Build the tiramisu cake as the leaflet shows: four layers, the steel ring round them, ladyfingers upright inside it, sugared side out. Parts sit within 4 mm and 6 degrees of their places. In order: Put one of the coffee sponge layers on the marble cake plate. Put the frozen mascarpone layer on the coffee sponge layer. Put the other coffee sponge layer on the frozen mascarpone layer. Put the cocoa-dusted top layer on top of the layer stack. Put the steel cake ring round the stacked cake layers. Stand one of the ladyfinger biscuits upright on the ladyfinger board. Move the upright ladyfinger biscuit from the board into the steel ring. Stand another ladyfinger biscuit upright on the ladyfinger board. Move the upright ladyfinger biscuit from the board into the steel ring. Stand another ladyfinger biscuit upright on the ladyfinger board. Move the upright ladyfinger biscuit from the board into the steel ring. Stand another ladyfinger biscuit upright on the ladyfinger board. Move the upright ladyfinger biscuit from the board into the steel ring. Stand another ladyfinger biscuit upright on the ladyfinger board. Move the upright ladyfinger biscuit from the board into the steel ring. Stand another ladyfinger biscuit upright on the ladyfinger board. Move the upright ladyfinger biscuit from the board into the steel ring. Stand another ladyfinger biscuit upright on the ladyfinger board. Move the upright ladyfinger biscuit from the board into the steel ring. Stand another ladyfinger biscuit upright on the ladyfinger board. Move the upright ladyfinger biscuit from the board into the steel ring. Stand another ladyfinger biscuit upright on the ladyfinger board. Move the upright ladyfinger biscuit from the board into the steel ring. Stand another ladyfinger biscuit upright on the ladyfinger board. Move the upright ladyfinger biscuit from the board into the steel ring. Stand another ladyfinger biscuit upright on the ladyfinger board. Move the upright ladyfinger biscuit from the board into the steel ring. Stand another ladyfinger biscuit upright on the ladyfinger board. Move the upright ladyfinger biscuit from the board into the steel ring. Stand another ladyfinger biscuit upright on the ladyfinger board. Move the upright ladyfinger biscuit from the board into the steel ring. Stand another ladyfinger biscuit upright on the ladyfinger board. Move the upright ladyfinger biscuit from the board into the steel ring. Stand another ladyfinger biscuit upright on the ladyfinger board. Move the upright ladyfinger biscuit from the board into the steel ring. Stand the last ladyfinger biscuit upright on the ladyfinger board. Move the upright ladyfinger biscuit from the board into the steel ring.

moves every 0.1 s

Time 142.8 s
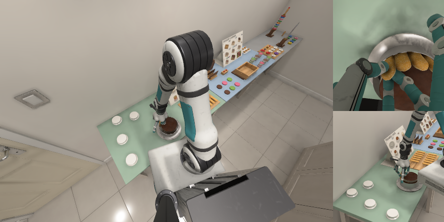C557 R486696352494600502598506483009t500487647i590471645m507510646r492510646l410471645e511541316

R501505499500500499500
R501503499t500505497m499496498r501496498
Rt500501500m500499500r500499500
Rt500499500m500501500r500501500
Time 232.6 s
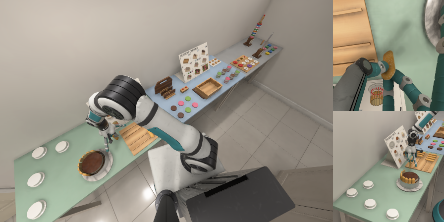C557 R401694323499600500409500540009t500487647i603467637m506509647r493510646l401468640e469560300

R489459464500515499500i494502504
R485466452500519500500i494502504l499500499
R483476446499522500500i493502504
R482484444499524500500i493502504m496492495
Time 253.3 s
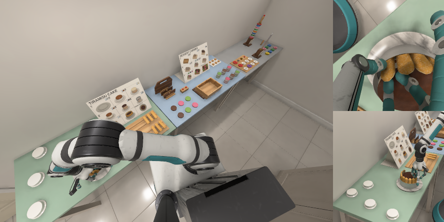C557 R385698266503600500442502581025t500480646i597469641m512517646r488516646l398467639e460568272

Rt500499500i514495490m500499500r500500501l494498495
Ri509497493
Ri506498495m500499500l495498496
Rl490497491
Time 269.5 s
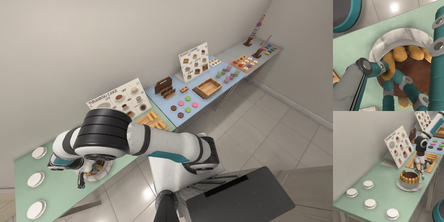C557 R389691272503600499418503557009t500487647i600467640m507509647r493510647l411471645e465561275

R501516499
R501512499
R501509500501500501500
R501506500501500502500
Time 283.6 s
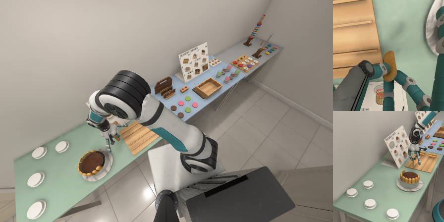C557 R406690318501600500407501536012t500490646i599468640m509513646r491513646l401468640e474555298

R482482444500491500500i493502504m497493497l503501502
R483484443499491500500i493502504l501500500
R483485444499491499500i494502503l498500499
R483486444499491499500i495502502
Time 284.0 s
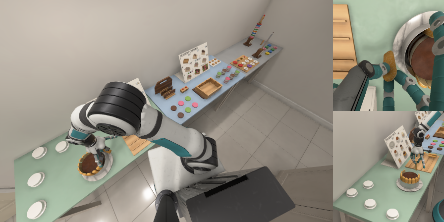C557 R398684294502600500403502523012t500490647i592470644m509513646r491513646l404469643e473553286

R484488449499492500500
R488490461500494500500
R493494475500496500500
R498497489
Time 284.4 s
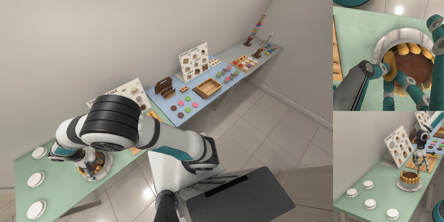C557 R393680279502600500401502515012t500490647i589471645m509513646r491513646l401468641e472553278

R500498498499500500500
hold
hold
R501503500499500502500
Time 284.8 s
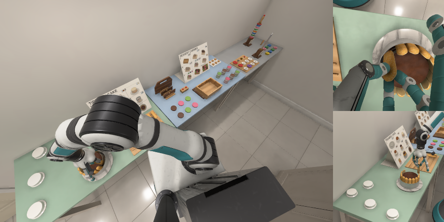C557 R393680279502600499401502515012t500490647i589471645m509513646r491513646l401468641e472553278

R500507500498501503500
R499509500498501502500m498493496r502493497
R499511500499500501500
R499513500
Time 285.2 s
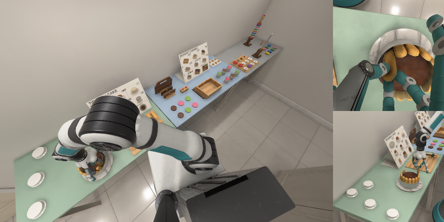C557 R392685279499600497401500515012t500490647i589471645m509513646r491513646l401468641e470555279

R500514500
R500515499500500499500
R500516499500500498500
R501516499
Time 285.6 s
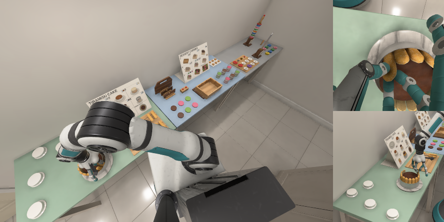C557 R392692279502600497401502515012t500490647i589471645m509513646r491513646l401468641e466559279

R501515499
R501512499
R501509500500500501500
R501506500500500502500
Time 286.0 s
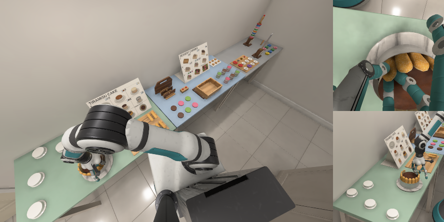C557 R392698278501600497401501515012t500490647i589471645m509513646r491513646l401468641e464562279

R502503500t500507497m498495498r502495498
R502501500t500502499m499498499r500498499l499500500
Rt500499500m500501500r500501500
R501501500r499501500
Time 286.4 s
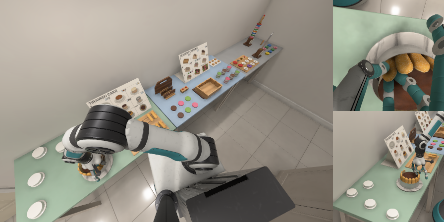C557 R392698278500600497401500515014t500488647i589471645m510514646r491514646l401468641e464562279

Rm501501500r499501500
Rt500499500r499501500l501500501
Rt500496499i503499499m503502500r498502500l499500500
Rt500491499i510497495m504504500r497504500l495498496
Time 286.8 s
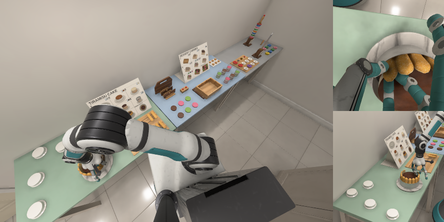C557 R392698278500600497401500515019t500486647i591471644m511515646r489515646l400468640e464562279

Ri513496493m503504500l494497495
Ri513496492r498502500l489496491
Rt500499500i512496491m500500501r500500501
Ri510496492m499499500r501499500
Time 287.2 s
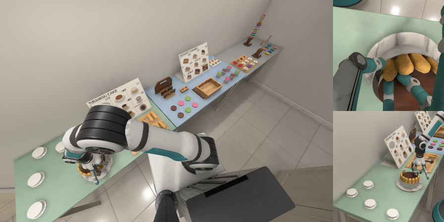C557 R392698278500600497401500515028t500479646i606466635m513518647r487518647l391465633e464562279

Ri508497494l496499496
Rm499499500l497499497
Rl497499497
R501497500t500497500i501500499m501502500r498502500l497499497
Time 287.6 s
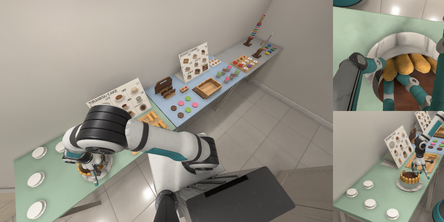C557 R392698278500600497401500515026t500479646i611464631m513517647r488517646l390464632e464562279

R501487500t500494500m503505500r496505500l496499496
R502477501t500491500m505508500r494507500
R507477508500501499500t500490500m506509500r494509500
R513485517500502497500t500490500m506508500r494508500
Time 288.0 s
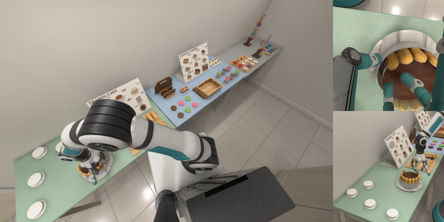C557 R394690281501600497401501516046t500469646i611464631m518525646r482525646l390465632e467558279

R522495532500505495500
R531502544499508493500
R536506551499509492500
R537507552499509491500
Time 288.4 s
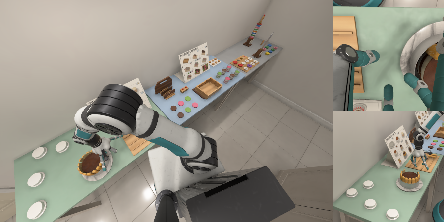C557 R407692300511599495404512527056t500464646i611464631m521529646r479529646l390465632e470556288

R536508552499510491500
R536508552499511491500
R536508552498511492500
R535508552497511492500
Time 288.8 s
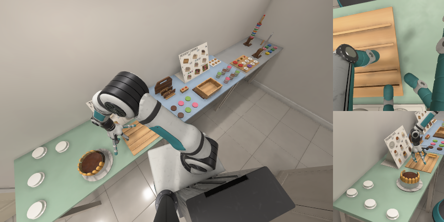C557 R423695322522597489412524542056t500464646i611464631m521529646r479529646l390465632e472558301

R535509552497511492500
R535509551497512492500
R536509551497512492500
R535509552496512493500
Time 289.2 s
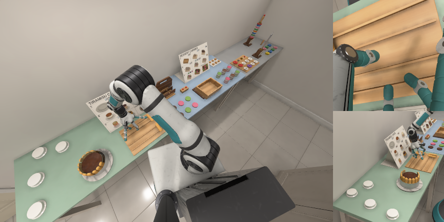C557 R438700345530593478425537555056t500464646i611464631m521529646r479529646l390465632e474564316

R535509552495511494500
R535509552495511494500
R534509551495511493500
R532509549495511494500
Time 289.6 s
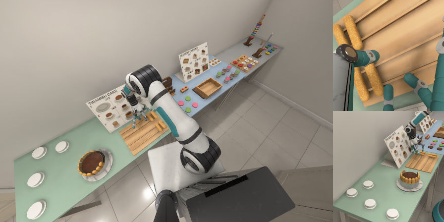C557 R453704367534587465439549563056t500464646i611464631m521529646r479529646l390465632e480575333

R527507539496509496500
R520504527498506497500
R510501513
R504500504500500499500
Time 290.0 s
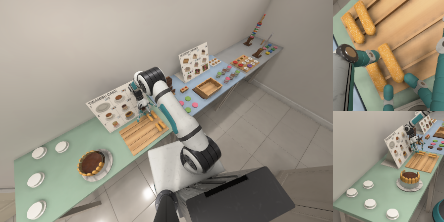C557 R459706376534585459446553565056t500464646i611464631m521529646r479529646l390465632e484584342

hold
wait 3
R501499498
hold
hold
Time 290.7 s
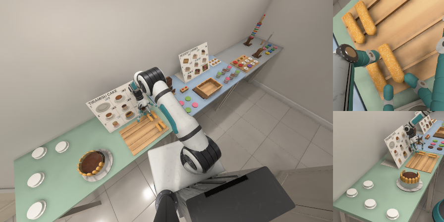C557 R459706376534585459446553565056t500464646i611464631m521529646r479529646l390465632e484584342

hold
R502505498500503501500
R504511496500505501500
R505512496
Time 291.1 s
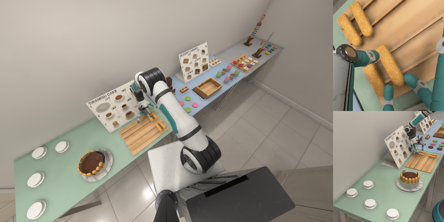C557 R460709375532585458448553567056t500464646i611464631m521529646r479529646l390465632e484585343

R503510497
R502506498
R502504498t500501500m499499500r501499500l497499497
R501502499m501500500r500500501
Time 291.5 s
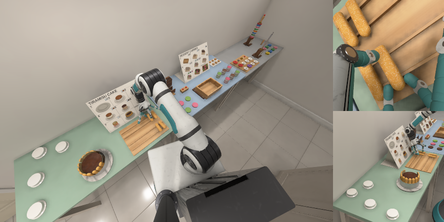C557 R461712375532585458448553567055t500464646i611464631m521528646r479528646l390465632e484586343

R501501500t500503499i501500499m498498499r502498499l499499498
R500501500t500505499i497501502m497496499r503497499l502500502
R500501500t500503499i495501504r502499499l504501503
R500501500t500502499i495501504r502499500l504501503
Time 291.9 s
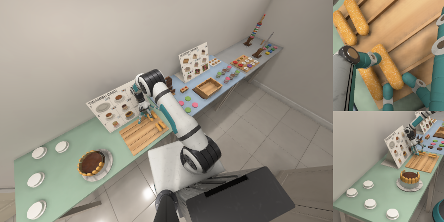C557 R460713375532585458448553567048t500468645i605466636m519525646r480525645l393465635e484587343

R501500500t500502499i498501502m498498499r502498500l504501503
R501499500t500502500i499501501r502499500l506502505
R501498500l506502504
R501492498501500500500t500501500i499500500m498498500r502499500l504501503
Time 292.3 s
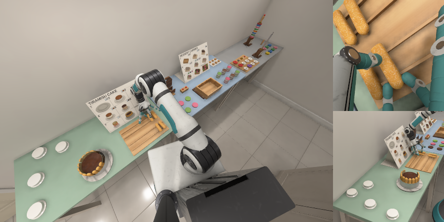C557 R460712376532585458448553567045t500470645i603467638m519524645r481524645l400467640e484588343

R499485496503500502500t500501500
R492483487508497507500t500501500i499500500m497498500r503499500l502501501
R485485477514494512500t500502500i496501503m497498499r503498499l500501500
R480487469518492516500i494502504l500501500
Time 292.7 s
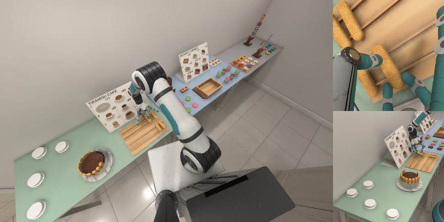C557 R455706369523594473439535571043t500472645i600467640m519523646r481523646l401468640e484574336

R478489467520491518500t500502500i495502503m497498499r503498499l502501501
R477491467520491519500i499501501l502500501
R477492468519491520500i499500500l502500501
R477493469519491522500t500501500m496498499r504498499l502500501
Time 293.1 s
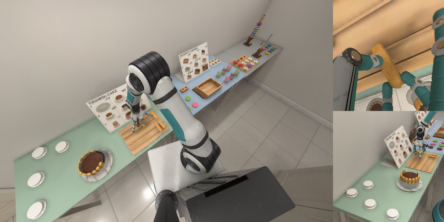C557 R443703356496600504425494566041t500473645i596469642m518522646r481522645l403468641e486555320

R476494469518491523500i499500500
R476495469517491523500i498501501l502501501
R475496471516491523500l502501501
R474497471515491524500l502501501
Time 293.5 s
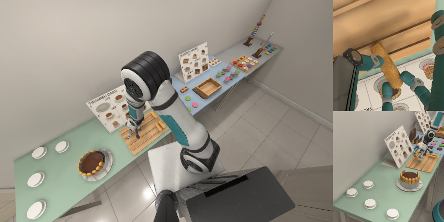C557 R431701344462589526426454549039t500474645i594470643m518521646r481521645l405469643e485550310

R472498470515491525500
R473500471514492525500
R474502474512492524500
R480506480509493519500
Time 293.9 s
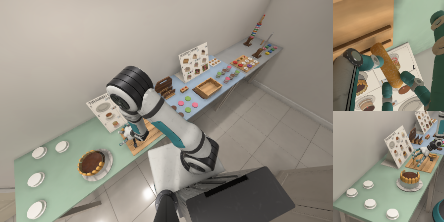C557 R419701333431564534443423529039t500474645i594470643m518521646r481521645l406470643e474558306

R487509487506495513500
R494507494503497508500
R499502498501499503500
hold
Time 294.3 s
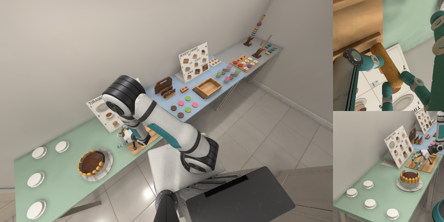C557 R416703330425556534449417524039t500474645i594470643m518521646r481521645l406470643e468566307

hold
hold
R499501500499500502500
R499503500498500504500
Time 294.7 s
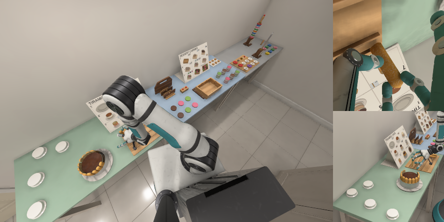C557 R416703330424556534450417524039t500474645i594470643m518521646r481521645l406470643e467567308

R500505500499500503500
R501506500
R501504499
R501502499
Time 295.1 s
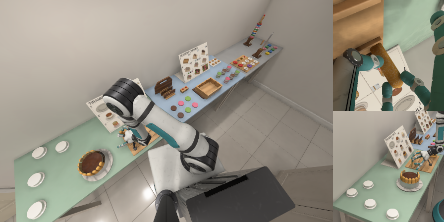C557 R415706331423554534452416525039t500474645i594470643m518521646r481522645l406470643e465570309

R501501499t500499500i505498497m497500500r503500500l495498497
R501502500t500496501i513496492m499503500r501502500l487496492
R502502499t500491502i513496491m502507501r498506501l482494487
R502502499t500495502i512496491m501504501r500503501l488496491
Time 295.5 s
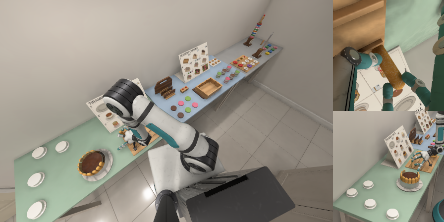C557 R416707330423554534452416525049t500468646i606466635m519526646r480526646l392465634e465571309

R503502499t500494501i508497493m502505501r498505501l494498494
R503502499t500494500m503505500r497505500l497499497
R503502498t500495500i504499496
R503501498
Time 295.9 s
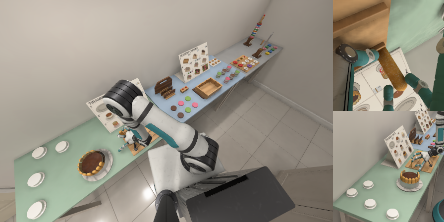C557 R416708330423554534452416525060t500462647i611464631m522531647r478530647l388464630e464572309

R502500499i502499498m501501500
Ri502499498
Ri503499497
Ri501500499
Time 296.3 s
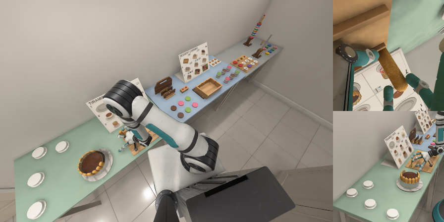C557 R416708330423554534452416525061t500462646i612463630m523531647r477531647l388464629e464572309

Rt500497500m501501500r499501500
R500496501498500495500t500495500m502502500r499502500
R499493501496500489500
R497490501494499483500m501501500
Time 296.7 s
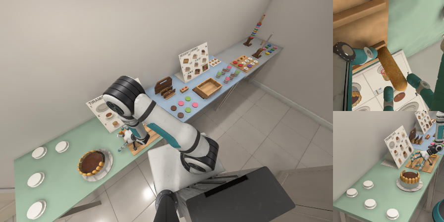C557 R416707330429564531443423528066t500458646i613464629m524533647r476533647l388464629e467567308

R496489501492499479500t500500501
R495488502491500477500t500501500
R495489503490500476500
R494490503490500476500
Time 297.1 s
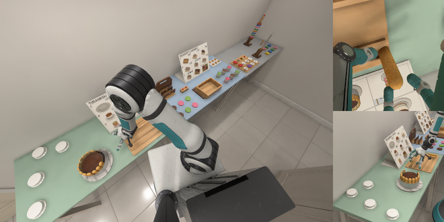C557 R414703331455587520421451536066t500459647i613464629m524533647r476533647l388464629e476555303

R493491503490500476500t500504500m497497500r502497500
R492492503489500475500t500507500m495494500r504494500
R491493504488501475500t500510500m494492500r506492500
R493495504490501479500t500508500m498496500
